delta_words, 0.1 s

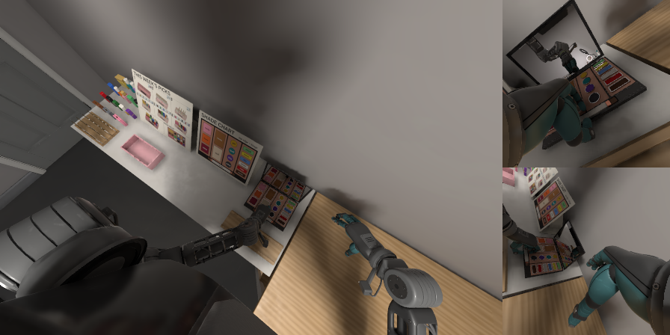R 317 632 -10, -1 100 1, -18 -1 98, 96, tips 15 -12 123, 21 106 124, 4 106 125, -13 107 122. L 63 890 81, 3 100 1, -54 2 -84, 8, tips 18 -30 106, 18 -64 108, 7 -43 68, -10 -41 60. Base. Head 35 69. Camera 896, 0 93 36, 100 0 0

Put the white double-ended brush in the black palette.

R right 0t500500500i500500500r500500500 L up 9 open 1i500500500m500500500r500500501 B500500500
